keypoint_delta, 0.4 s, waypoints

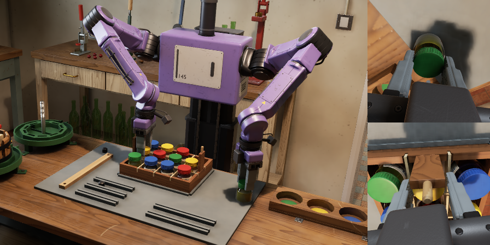R -101 708 1538, 0 100 0, 30 0 95, 51. L 237 716 1340, 0 100 0, -35 0 94, 43. Base. Camera 789, 2 36 93, 100 -6 0

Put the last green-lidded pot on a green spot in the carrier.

R490470482492500504509500498 L491467525504500490497500509
